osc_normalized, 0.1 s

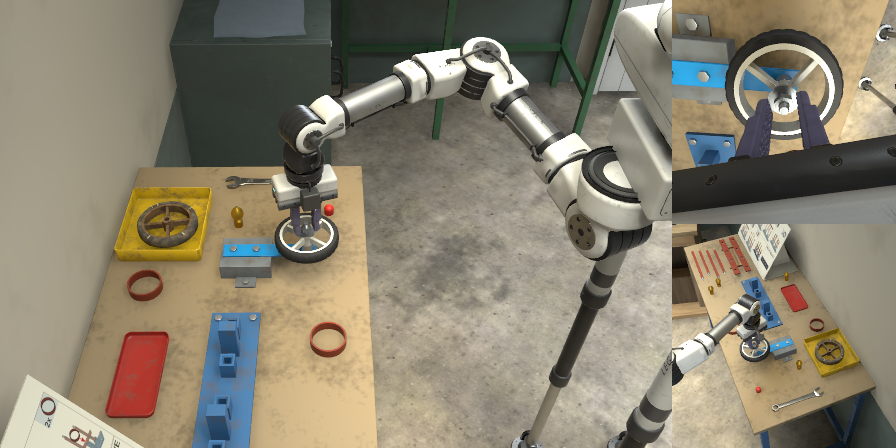R 738 -137 108, 0 0 -100, -95 -30 0, 26. Base. Camera 698 799 1013, -1 -72 -69, -100 2 0

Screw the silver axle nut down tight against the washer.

[0.000, 0.000, 0.000, 0.001, 0.001, 0.316, 0.53, 0.000, 0.000, 0.000]
